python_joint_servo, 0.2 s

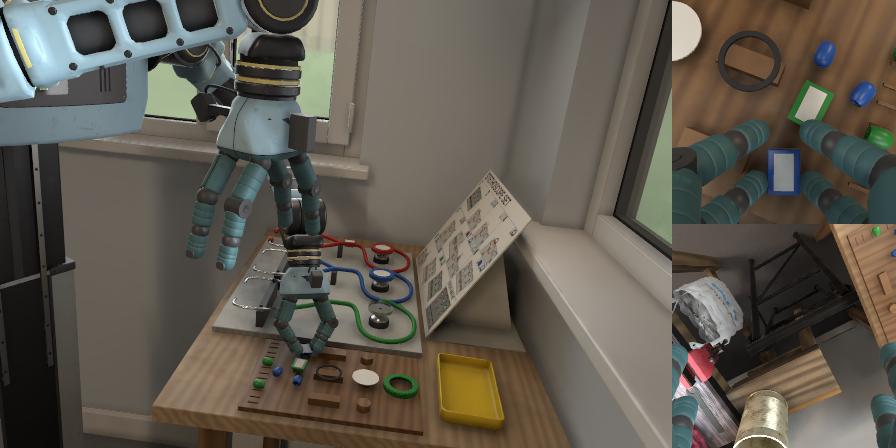R joints 81 17 -67 75 -104 107 144, 535 -69 334, 0 0 -100, 0 100 0, 112, tips 19 -66 131, 19 66 131, -19 66 131, -19 -66 131. L joints 0 55 -37 108 -135 49 -95, 402 233 22, 31 -27 -91, -66 -75 0, 17, tips 19 17 131, 19 -17 131, -19 -18 131, -19 18 131. Torso joints 845. Base. Camera 868 -474 522, -49 81 -31, 83 54 9
right.servo_j([1.420, 0.291, -1.166, 1.302, -1.817, 1.875, 2.514])
right.gripper.move(0.112)
right.move_thumb(0.019, -0.066, 0.131)
right.move_index(0.019, 0.066, 0.131)
right.move_middle(-0.019, 0.066, 0.131)
right.move_ring(-0.019, -0.066, 0.131)
left.servo_j([0.008, 0.963, -0.650, 1.888, -2.348, 0.856, -1.655])
left.gripper.move(0.017)
left.move_thumb(0.019, 0.017, 0.131)
left.move_index(0.019, -0.017, 0.131)
left.move_middle(-0.019, -0.018, 0.131)
left.move_ring(-0.019, 0.018, 0.131)
torso.move(0.845)
base.move(0.000, 0.000, 0.000)

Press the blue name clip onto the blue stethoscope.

left.servo_j([0.008, 0.971, -0.646, 1.903, -2.345, 0.863, -1.648])
left.gripper.move(0.018)
left.move_middle(-0.019, -0.017, 0.131)
left.move_ring(-0.019, 0.017, 0.131)
